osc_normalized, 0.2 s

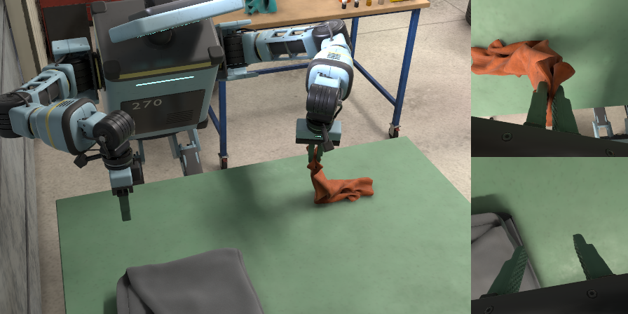R 598 -194 164, 9 -1 -100, -99 6 -9, 61. L 543 318 158, -20 6 -98, -38 -92 2, 8. Base. Camera 1702 -267 1091, -77 24 -59, 30 95 0

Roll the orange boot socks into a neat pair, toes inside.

[0.000, 0.000, 0.000, 0.000, 0.000, 0.000, -0.11, 0.006, -0.071, -0.080, -0.041, -0.020, 0.134, 0.89, 0.000, 0.000, 0.000]
